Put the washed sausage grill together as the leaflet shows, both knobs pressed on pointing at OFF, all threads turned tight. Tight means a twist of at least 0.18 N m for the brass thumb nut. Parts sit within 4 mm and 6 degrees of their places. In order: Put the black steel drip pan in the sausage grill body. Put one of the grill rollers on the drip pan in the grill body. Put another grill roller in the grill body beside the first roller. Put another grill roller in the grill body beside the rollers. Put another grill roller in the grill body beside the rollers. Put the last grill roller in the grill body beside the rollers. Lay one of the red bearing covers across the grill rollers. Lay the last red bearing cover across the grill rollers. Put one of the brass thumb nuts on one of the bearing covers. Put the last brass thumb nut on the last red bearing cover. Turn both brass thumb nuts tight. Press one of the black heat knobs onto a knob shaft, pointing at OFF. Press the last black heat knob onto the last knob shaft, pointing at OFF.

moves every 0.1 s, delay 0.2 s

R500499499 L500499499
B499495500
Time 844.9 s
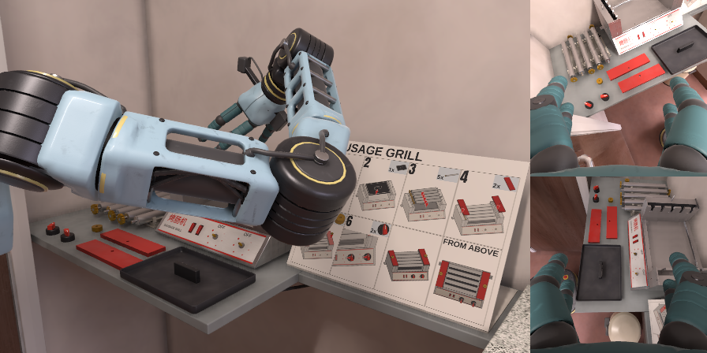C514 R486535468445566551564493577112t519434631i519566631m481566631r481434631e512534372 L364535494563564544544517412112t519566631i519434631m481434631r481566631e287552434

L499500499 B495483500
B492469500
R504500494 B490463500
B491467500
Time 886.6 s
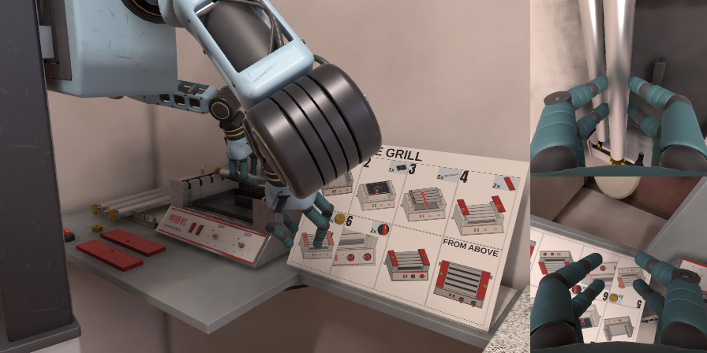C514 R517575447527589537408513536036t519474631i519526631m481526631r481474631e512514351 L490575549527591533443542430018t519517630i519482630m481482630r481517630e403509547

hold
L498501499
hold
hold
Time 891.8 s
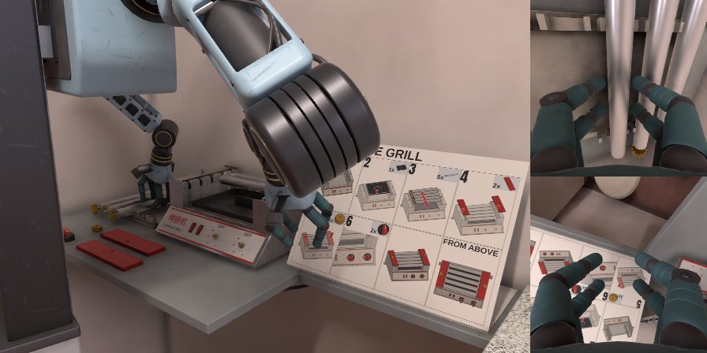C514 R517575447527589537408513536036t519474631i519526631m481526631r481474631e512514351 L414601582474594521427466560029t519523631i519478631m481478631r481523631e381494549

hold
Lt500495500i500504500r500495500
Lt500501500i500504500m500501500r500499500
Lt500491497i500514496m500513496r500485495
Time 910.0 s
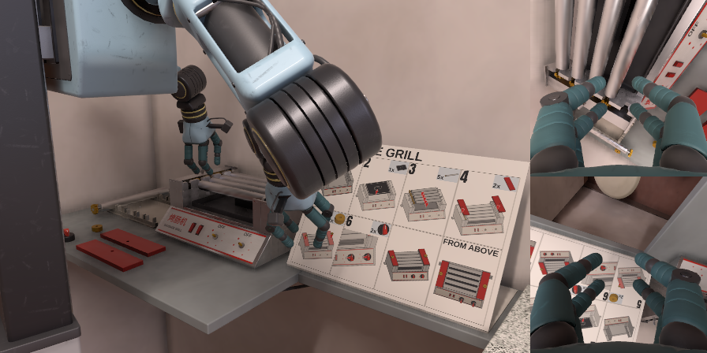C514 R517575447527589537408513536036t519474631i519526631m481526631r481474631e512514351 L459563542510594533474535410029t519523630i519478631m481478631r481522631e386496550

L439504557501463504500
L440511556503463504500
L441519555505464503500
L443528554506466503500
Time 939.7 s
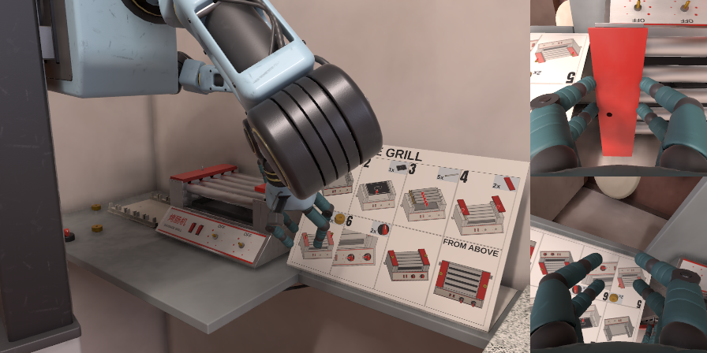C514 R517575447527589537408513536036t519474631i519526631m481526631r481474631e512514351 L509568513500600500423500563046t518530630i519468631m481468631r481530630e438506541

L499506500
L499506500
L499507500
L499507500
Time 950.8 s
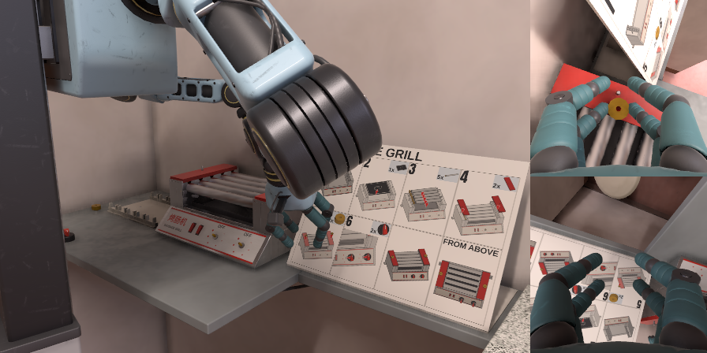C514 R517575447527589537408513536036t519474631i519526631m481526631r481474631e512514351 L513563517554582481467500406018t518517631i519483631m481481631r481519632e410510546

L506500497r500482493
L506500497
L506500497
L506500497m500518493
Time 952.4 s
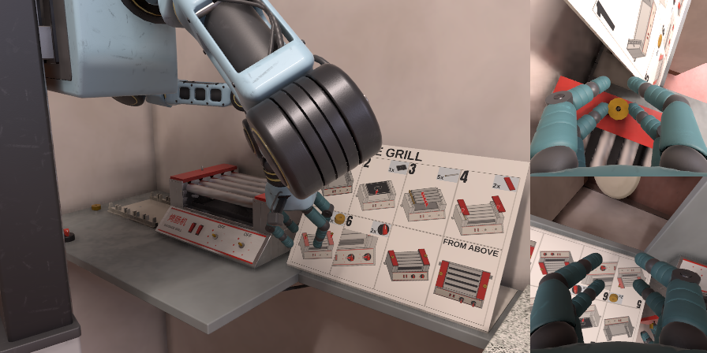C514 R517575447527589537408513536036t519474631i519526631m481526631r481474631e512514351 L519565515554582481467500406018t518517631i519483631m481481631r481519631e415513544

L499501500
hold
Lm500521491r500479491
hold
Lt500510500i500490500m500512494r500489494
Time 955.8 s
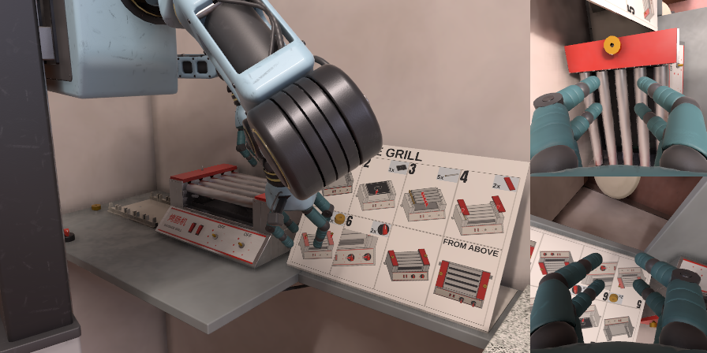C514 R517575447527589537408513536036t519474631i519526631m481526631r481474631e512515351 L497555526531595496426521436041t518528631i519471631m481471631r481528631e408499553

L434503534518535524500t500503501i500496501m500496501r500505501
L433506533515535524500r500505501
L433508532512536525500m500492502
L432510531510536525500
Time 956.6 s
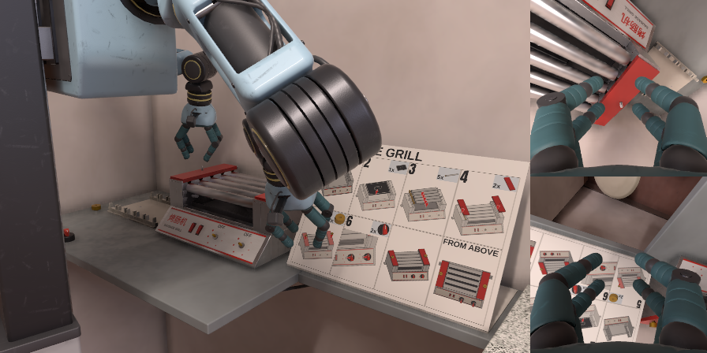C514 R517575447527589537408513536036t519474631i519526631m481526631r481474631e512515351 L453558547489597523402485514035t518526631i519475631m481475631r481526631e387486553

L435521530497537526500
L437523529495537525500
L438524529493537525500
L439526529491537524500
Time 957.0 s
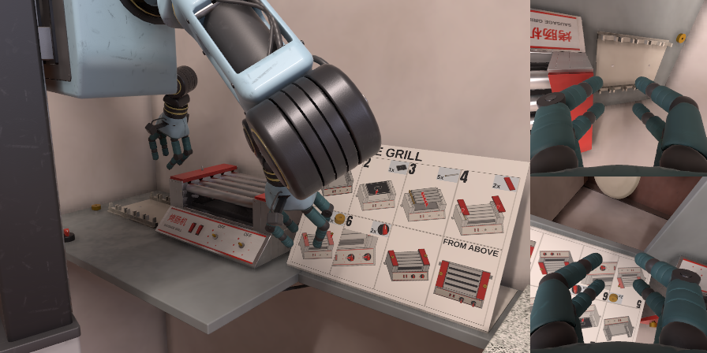C514 R517575447527589537408513536036t519474631i519526631m481526631r481474631e512515351 L431564557473591532424460552035t518526631i519475631m481474631r481526631e377481550

L441526529489536524500
L442527529488536524500
L444527528487535524500
L445528528485535524500
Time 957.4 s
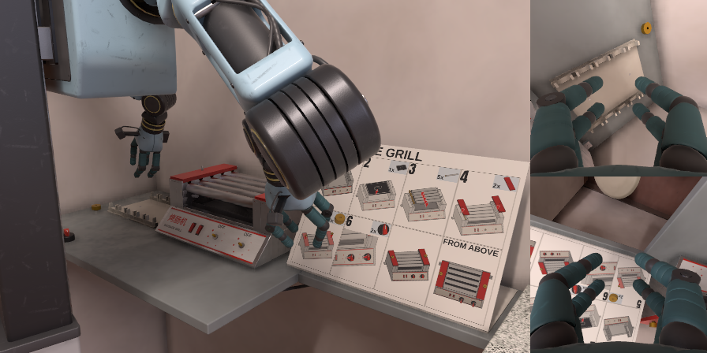C514 R517575447527589537408513536036t519474631i519526631m481526631r481474631e512515351 L410572566463586536465452580035t518526631i519475631m481474631r481526631e371477547

L447528528484534524500
L449528527484534523500
L452528525483533523500
L456527524484531523500
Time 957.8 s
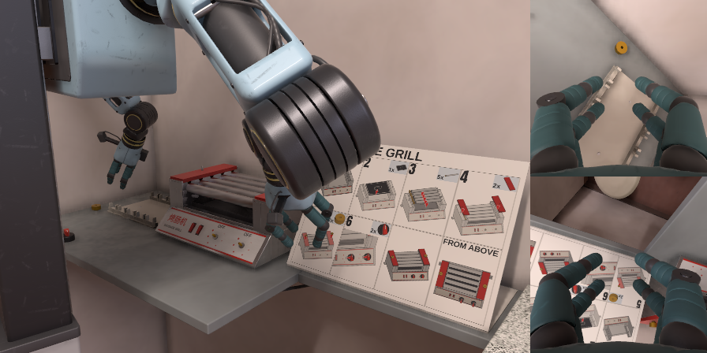C514 R517575447527589537408513536036t519474631i519526631m481526631r481474631e512515351 L391582576455581538513464592035t518526631i519475631m481474631r481526631e370477546

L465523519486526520500
L476518514489520516500
L486511507494513511500
hold
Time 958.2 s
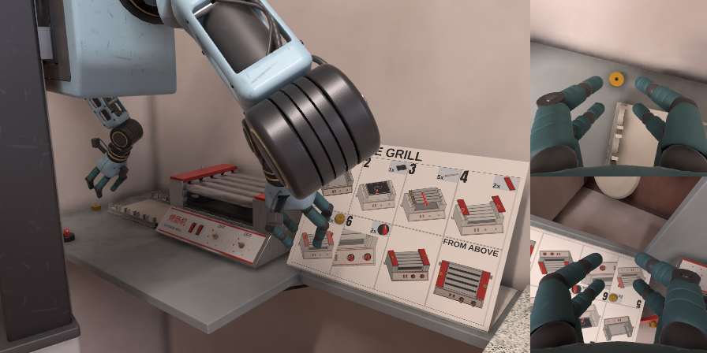C514 R517574447527589537408513536036t519474631i519526631m481526631r481474631e512515351 L376591584449577539551490585035t518526631i519475631m481474631r481526631e372481547

hold
hold
hold
hold
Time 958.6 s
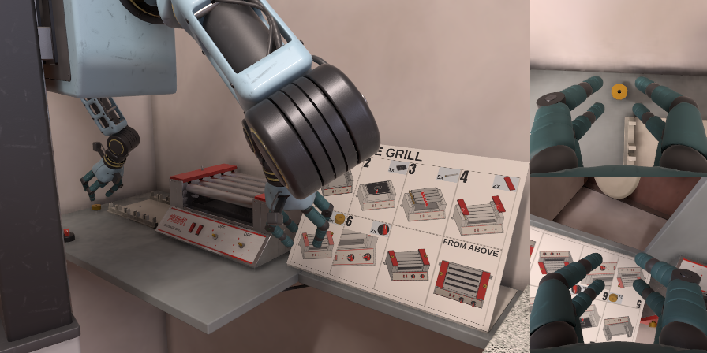C514 R517575447527589537408513536036t519474631i519526631m481526631r481474631e512515351 L372594586446574541561500579035t518526631i519475631m481474631r481526631e373484547

hold
L501499498
hold
hold
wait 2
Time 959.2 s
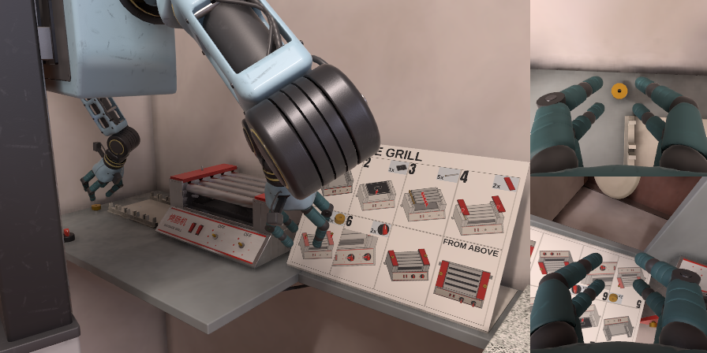C514 R517575447527589537408513536036t519474631i519526631m481526631r481474631e512515351 L373594586446574541561500579035t518526631i519475631m481474631r481526631e373484547

L496508504
L491516508
L488520511e512514503
L486519511
L488516509
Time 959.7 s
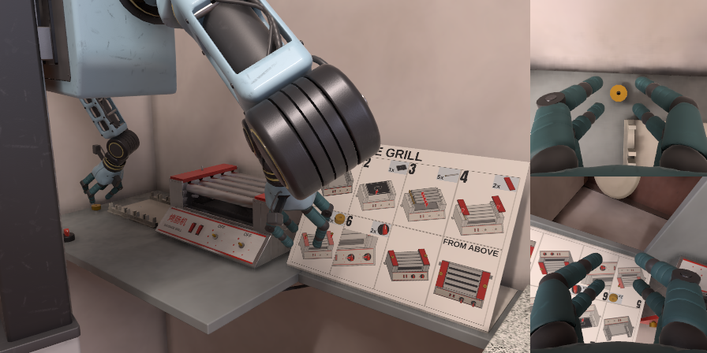C514 R517575447527589537408513536036t519474631i519526631m481526631r481474631e512515351 L371597587446574541561500579035t518526631i519475631m481474631r481526631e374486547

L490513507
hold
L497503501
hold
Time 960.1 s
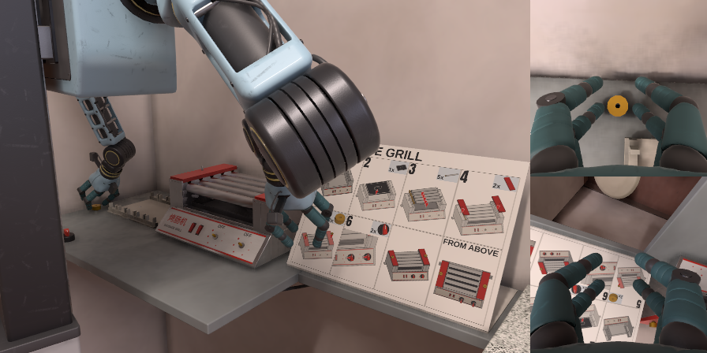C514 R517575447527589537408513536036t519474631i519526631m481526631r481474631e512514351 L367603590446574541561500579035t518526631i519475631m481474631r481526631e378490548

Lt500495500i500505500m500505500r500495500
hold
Lt500495500
Lt500495500i500505500m500505500r500496500
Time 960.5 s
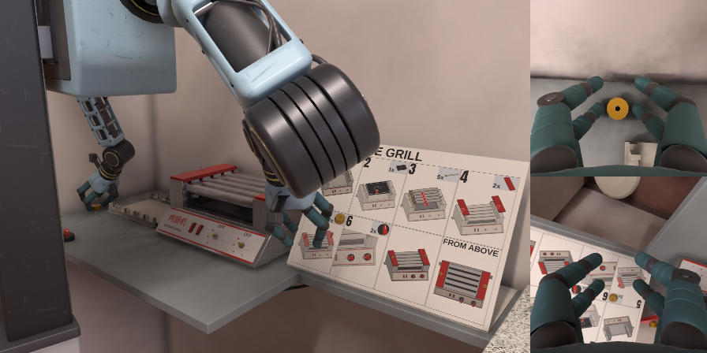C514 R517575447527589537408513536036t519474631i519526631m481526631r481474631e512514351 L367603591446574541561500579031t518524631i519476631m481476631r481524631e378491548

Lt500499500i500501500m500501500r500499500
Lt500490497i500514495m500515495r500485495
Lt500481491i500529486m500530485r500470486
Lt500475486i500537477m500539476r500461476
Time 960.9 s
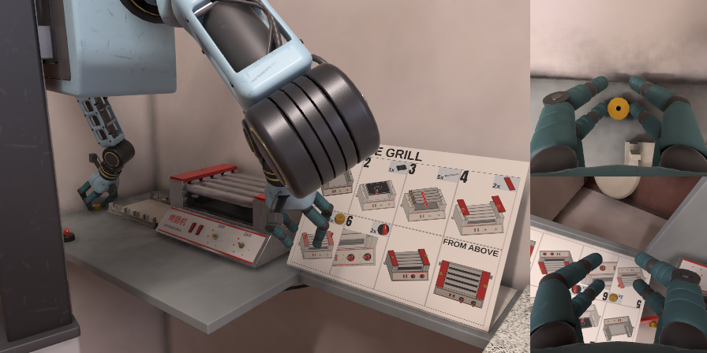C514 R517575447527589537408513536036t519474631i519526631m481526631r481474631e512514351 L367603591446574541561500579022t518519631i519481631m481479631r481521631e378491548

Lt500485492i500523486m500534481r500466481
Lt500511505i500485507m500501501r500499501
Li500484507r500499501
hold
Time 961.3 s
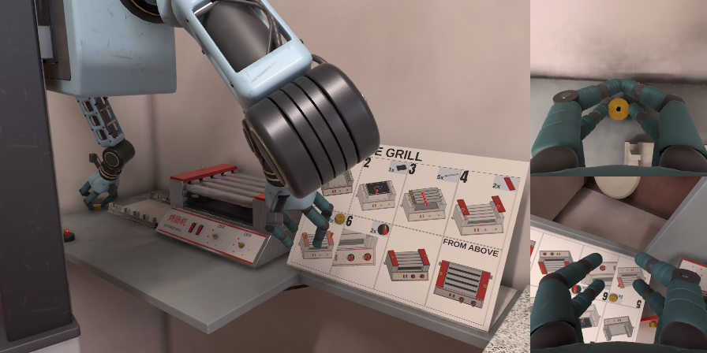C514 R517575447527589537408513536036t519474631i519526631m481526631r481474631e512514351 L367603591446574541561500579000t518507626i519497624m481482630r481518630e378491548

Lm500503500r500497500
Lm500504500r500496500
Li500499500
L500493499m500505499r500495499
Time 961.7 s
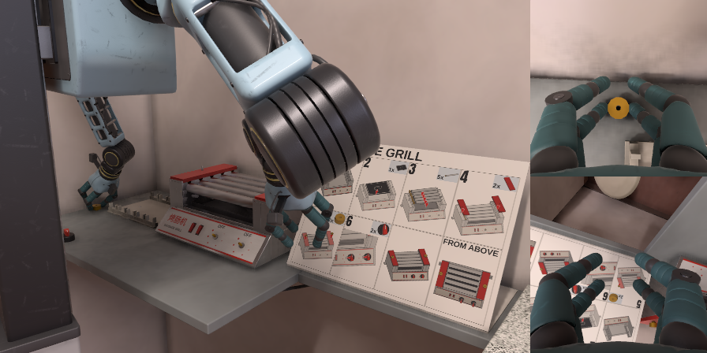C514 R517575447527589537408513536036t519474631i519526631m481526631r481474631e512514351 L367603591446574541561500579020t518518631i519482631m481480632r481520632e378491548

L500482498500501500500t500499500i500501500
L508468496501504501500m500506498r500494498
L522456491502507503500
L539450486504510505500m500507498r500493498
L553449482505512507500
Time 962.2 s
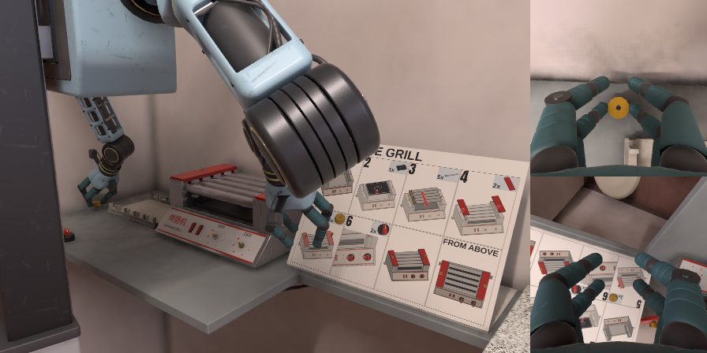C514 R517575447527589537408513536036t519474631i519526631m481526631r481474631e512514351 L367598590447574542562500579019t518517631i519482631m481480632r481520632e375487548

L563452480505513507500
L568454480503514507500m500508497r500492497
L570457480500515505500
L572459480496516502500m500509497
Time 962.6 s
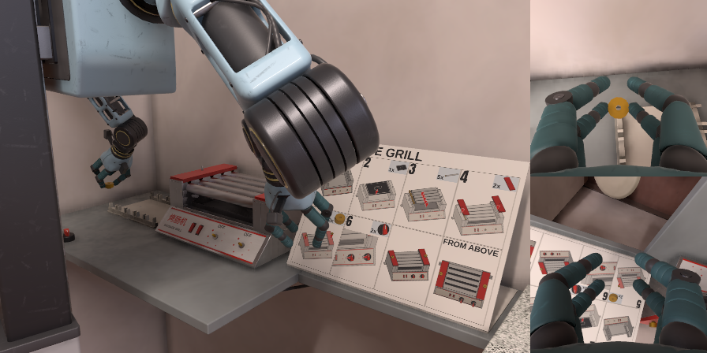C514 R517575447527589537408513536036t519474631i519526631m481526631r481474631e512514352 L383582586448569551571501570018t518517631i519483631m481480632r481520632e372480547

L573463478493517499500r500492497
L574468476492518497500m500509497r500491497
L575474474493519496500
L576480471495518495500m500510497r500490497
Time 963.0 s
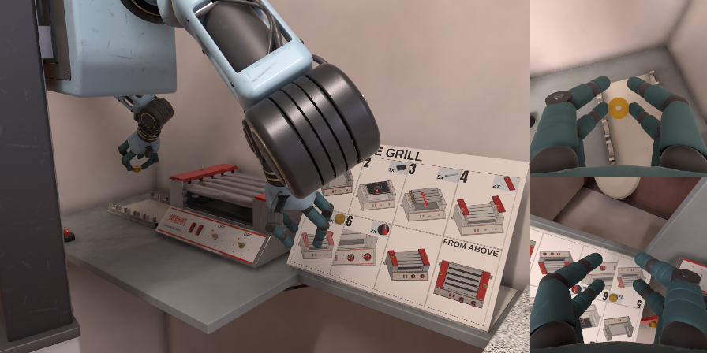C514 R517575447527589537408513536036t519474631i519526631m481526631r481474631e512514352 L407569581456569558582506556018t518517631i519483631m481481632r481520632e374480548

L576486469497517495500
L576491467499516495500e545525510
L568497469501515496500m500511496
L555503474502513497500r500489496
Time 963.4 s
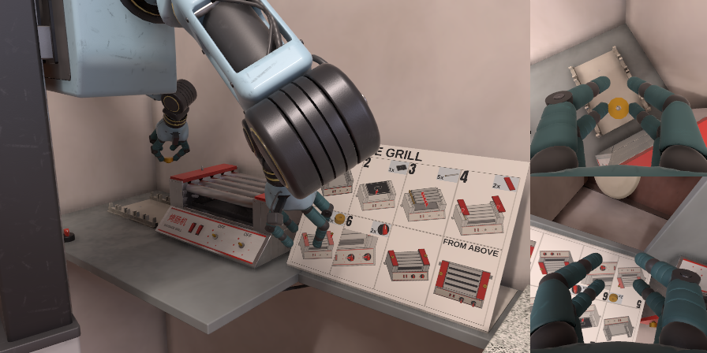C514 R517575447527589537408513536036t519474631i519526631m481526631r481474631e512514352 L432562573472575560592504538018t518517631i519483631m481481632r481519631e382485551

L536506482502509498500
L519504490m500511496r500488496
L507502495m500512496
L501500498500501500500
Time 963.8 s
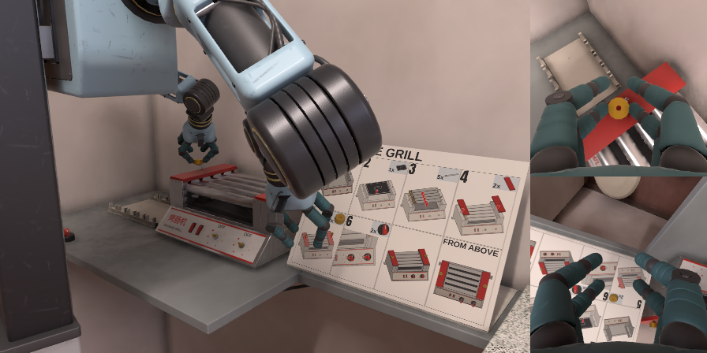C514 R518575447527589537408513536036t519474631i519526631m481526631r481474631e512514351 L453562565483574565597501524018t518517631i519483631m481481631r481519631e395493553

L499500499r500487496
Lm500513496
hold
hold
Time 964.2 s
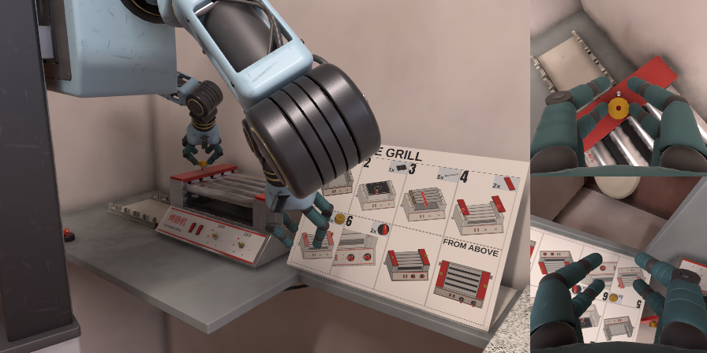C514 R517575447527589537408513536036t519474631i519526631m481526631r481474631e512514351 L455563564485574565598501522018t518517631i519483631m481481631r481519631e397494553

Lr500486495
L498499500m500514495
hold
Lr500485495
hold
Lm500515495
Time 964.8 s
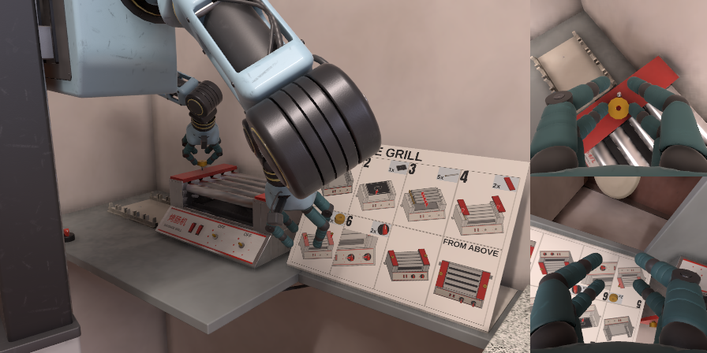C514 R517575447527589537408513536036t519474631i519526631m481526631r481474631e512514351 L455563564485574565598501522018t518517631i519483631m481481631r481519631e397494553

hold
Lr500484495
L499500502m500516495
L498500504
L498499506
L498499506r500483494
L498499506m500517494
L498500506
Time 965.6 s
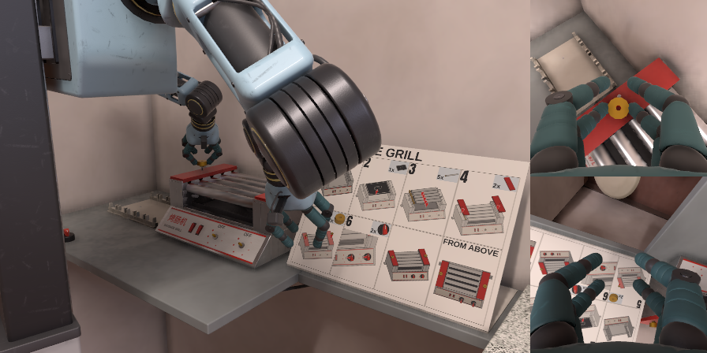C514 R517575447527589537408513536036t519474631i519526631m481526631r481474631e512514351 L454563565485574565598501522018t518517631i519483631m481481632r481519632e396493553

L498500506
L498500506
L499500505m500518493r500482493
L499500504
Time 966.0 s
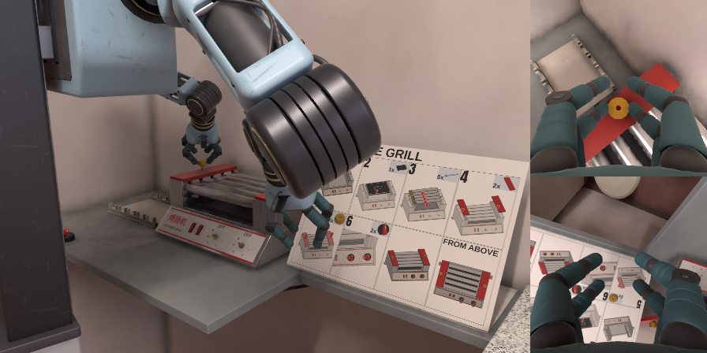C514 R517575447527589537408513536036t519474631i519526631m481526631r481474631e512514351 L454563567485574565598501522018t518517631i519483631m481481632r481519632e395492554

L499501502
L499502500
L499504499m500519493
L499505499m500519492r500481492
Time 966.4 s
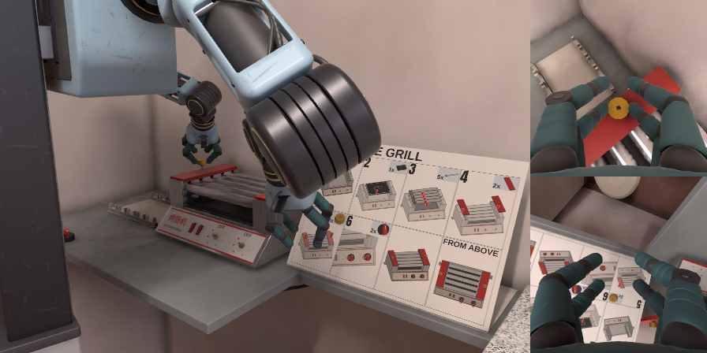C514 R517575447527589537408513536036t519474631i519526631m481526631r481474631e512514351 L454563569485574565598501522018t518517631i519483631m481481632r481519632e395492553

L499506499
L499506499
L499505499
L499503499m500519492r500480492
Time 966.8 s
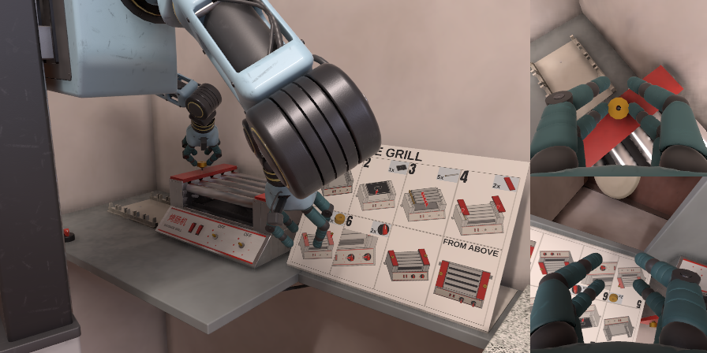C514 R517575447527589537408513536036t519474631i519526631m481526631r481474631e512514351 L454565569485574565598501522018t518517631i519483631m481481631r481519631e395493553

Lm500520492
L499501499
hold
hold
L499500499
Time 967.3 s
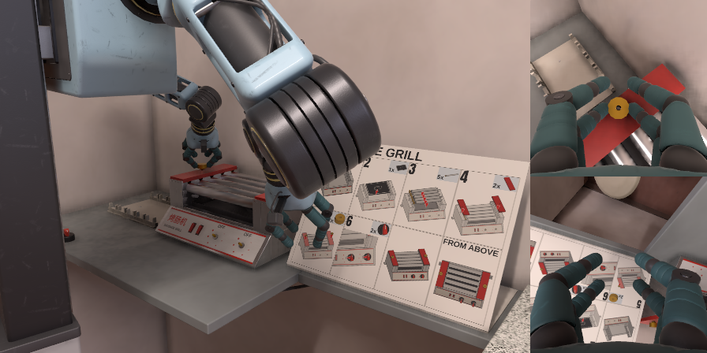C514 R517575447527589537408513536036t519474631i519526631m481526631r481474631e512514351 L454566569485574565598500522018t518517631i519483631m481481631r481519631e395493553

Lm500521491r500479491
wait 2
Lt500505500i500495500m500516492r500484492
L499500499t500516500i500484500m500505495r500495495
Lm500502496r500498496
Lm500500497r500500497
Lm500498498r500502498
Lm500496499r500504499
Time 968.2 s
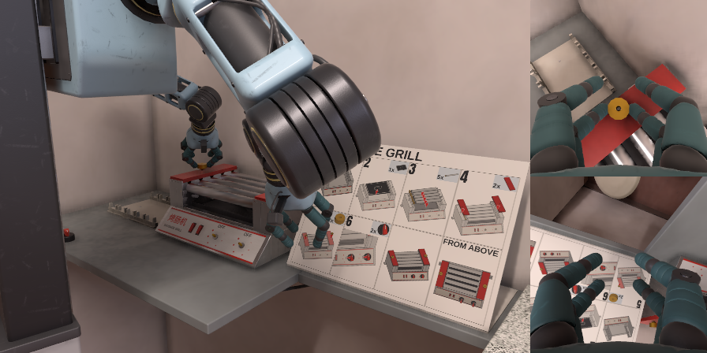C514 R517575447527589537408513536036t519474631i519526631m481526631r481474631e512514351 L454566570485574565598501522041t518529631i519472631m481480629r481520629e395493553

Lm500494501r500506501
Lm500491502r500509502
Lm500491503r500509503
Lm500493502r500507502
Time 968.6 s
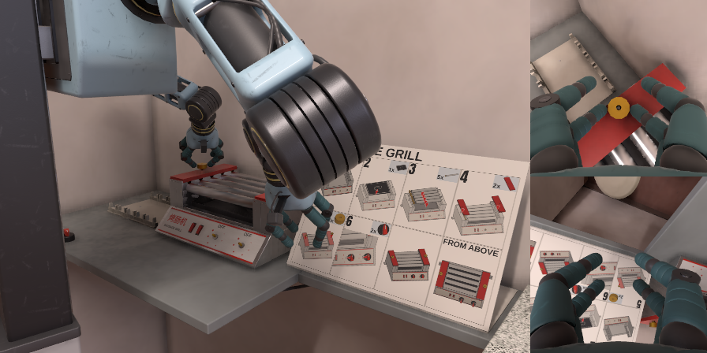C514 R517575447527589537408513536036t519474631i519526631m481526631r481474631e512514351 L454566569485574565598501522050t518533631i519467631m481477628r481523628e395493553

hold
hold
R499495510500502505500t500501500i500499500m500499500r500501500 L500491495
R499489524499504511500t500504499i500493498m500493498r500507498 L501483491500499498500
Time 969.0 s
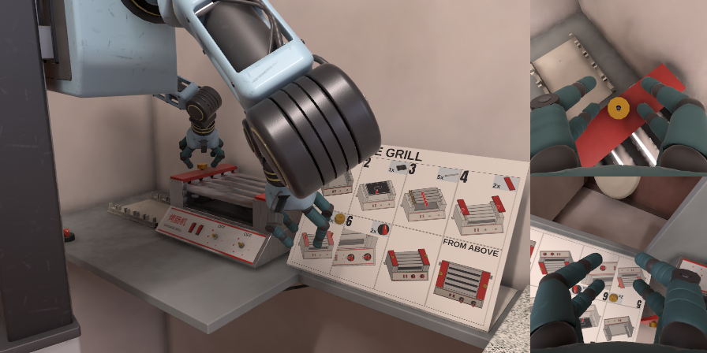C514 R517575447527589537408513536036t519474631i519526631m481526631r481474631e512514351 L454566569485574565598501522050t518533631i519467631m481468631r481532631e395493553

R500481545500505518500t500501500i500498500m500498500r500502500 L500482491499494493500
R500475562500506522500r500500501 L499486494497488487500
R499473575499507524500m500502501r500498501 L496489497496481480500
R499474582497509523500 L493488498494476475500t500495500i500505500m500505500r500495500
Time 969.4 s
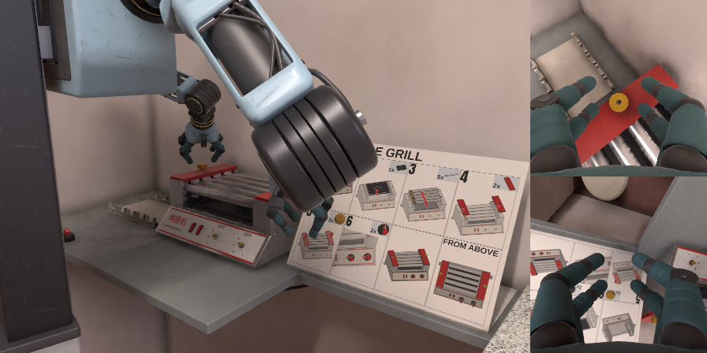C514 R517571456517592535409502540031t519476631i519523631m481523631r481478631e513519358 L454562567486575564597497525050t518533631i519467631m481468631r481532631e394492553

R497478585493511519500i500501500m500501500 L491487498493473472500
R496483586488513514500 L491486499493471471500t500495500i500505500
R493488585483515507500 L492487500493470472500t500495500i500505500m500504500r500495500
R491492581479516501500 L493488500492469473500t500499500i500502500m500501500r500499500
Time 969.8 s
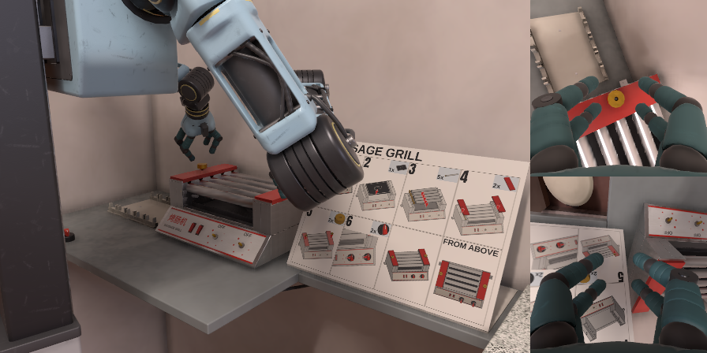C514 R516564483497596529416482551033t519476631i519524631m481524631r481476631e516529388 L452558566492582557582473550043t518529631i519470631m481471631r481529631e388488553

R491498565480515497500 L495490501491468475500t500490497i500516496m500516496r500484496
R493503546483512496500 L497492502490467476500t500498500i500503500m500502500r500498500
R496504524490508497500 L500494502489466478500t500489497i500517495m500516495r500484495
R499503509 L503496502488465480500t500503502i500495502m500495502r500505502
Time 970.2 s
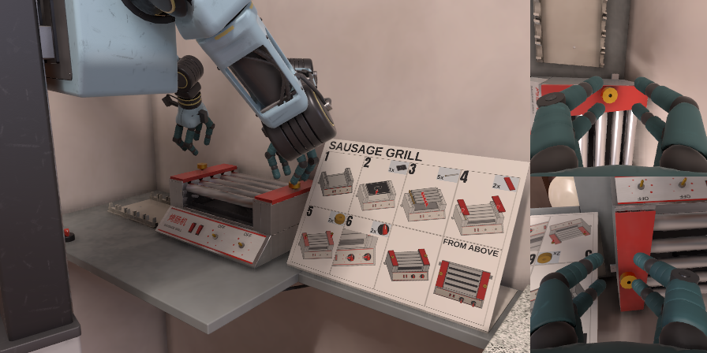C514 R513562508497600506426494567033t519475631i519525631m481525631r481476631e513522426 L450555567499588548548458577028t518523630i519478630m481479630r481521630e380482551

L505499503488464482500t500503501
L506503504487463484500
L507507505486463487500
L508510505484463490500i500498500
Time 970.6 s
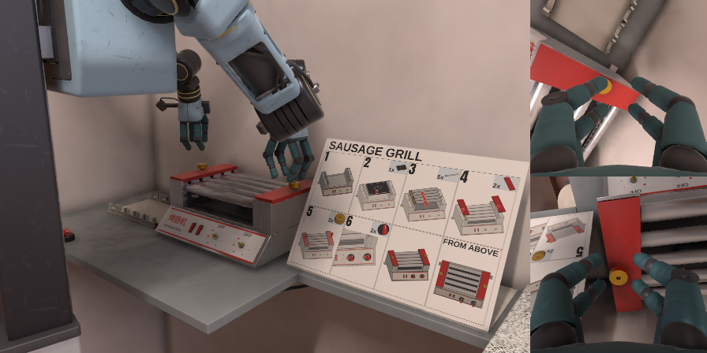C514 R512563512500600500430500571033t519475631i519525631m481525631r481476631e509517436 L451554568503593537503463593028t518523631i519478631m481478631r481522631e377479550

L509512505484462492500
L509513504483462494500
L508514503484462497500
L508514503484463498500
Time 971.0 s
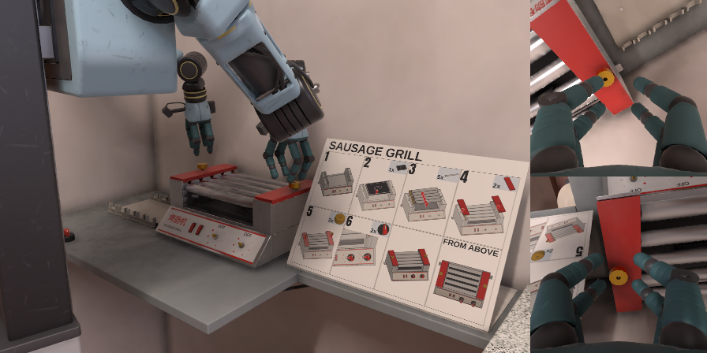C514 R512563513500600500430500571033t519475631i519525631m481525631r481476631e509517436 L454558570502598521459482589032t518524631i519475631m481476631r481524631e379480551

L506512502487468499500
L504509501490475500500
L502504500494484500500
L500501499
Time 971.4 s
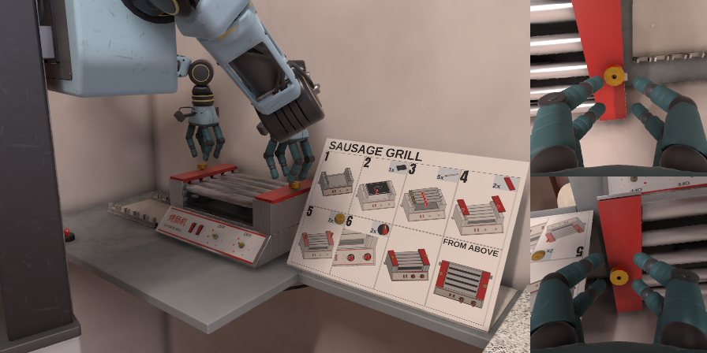C514 R512563513500600500430500571033t519475631i519525631m481525631r481476631e509517436 L456563571500600504426497567033t518524631i519475631m481476631r481524631e384485552

hold
hold
hold
hold
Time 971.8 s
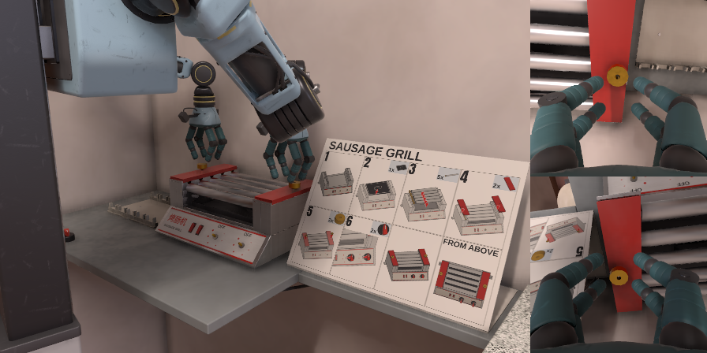C514 R512563513500600500430500571033t519475631i519525631m481525631r481476631e509517436 L457563571500600500419500559033t518524631i519475631m481476631r481524631e386486553

hold
hold
R500499497 L500499498
hold
hold
L500499498
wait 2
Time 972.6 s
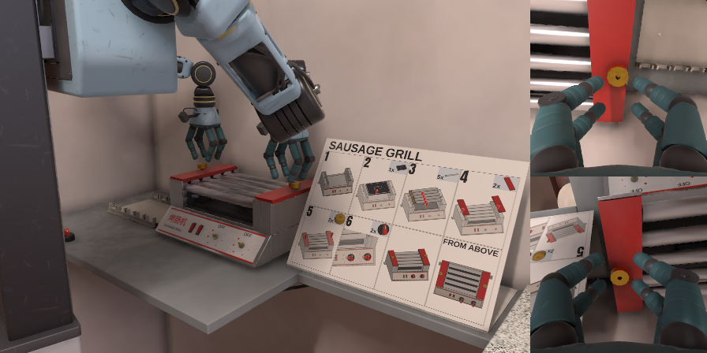C514 R512563512500600500430500571033t519475631i519525631m481525631r481476631e510517436 L457563571500600500419499559033t518524631i519475631m481476631r481524631e386486553

Re505495501
R499499499e516487500
Re526477500
R500499498500500500500e531470500
Re531465502
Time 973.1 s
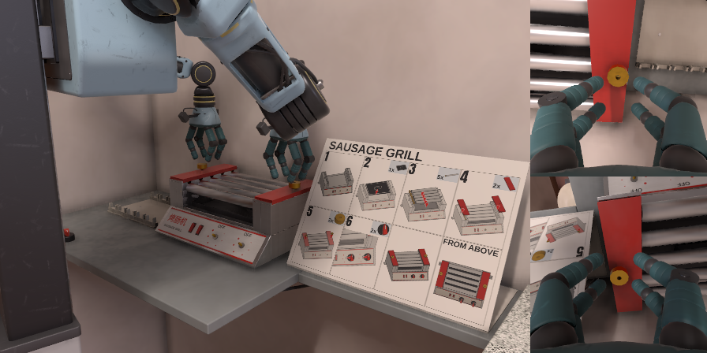C514 R512563513500600500430500571033t519475631i519525631m481525631r481476631e511516436 L457563571500600500419500559033t518524631i519475631m481476631r481524631e386486553

Re528461503 Le502497501
Re524459506
Re518460507
hold
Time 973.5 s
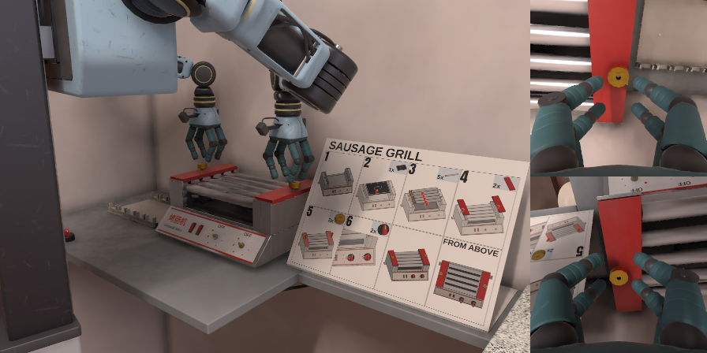C514 R512563513501600500429500571033t519475631i519525631m481525631r481476631e521506436 L457564571499600500419499559033t518524631i519475631m481476631r481524631e386486553

hold
hold
hold
R500501498 L500500498t500499500i500501500m500501500r500499500
